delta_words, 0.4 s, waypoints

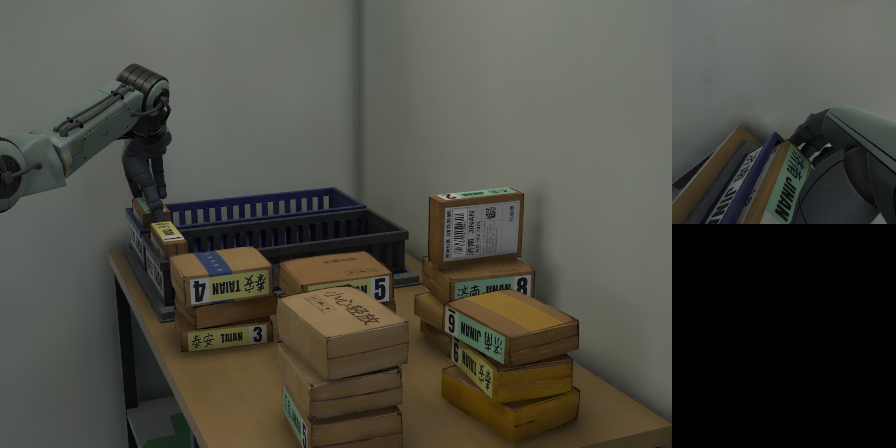R -339 417 1583, 17 98 7, -37 -1 93, 115, tips 20 -19 144, 28 136 141, 5 135 146, -16 130 144. Base. Camera 521, 0 27 96, 100 1 0

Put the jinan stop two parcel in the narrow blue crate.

R up 8 tipaway 0t500494497i500503499m500503497r500508495 B500500500
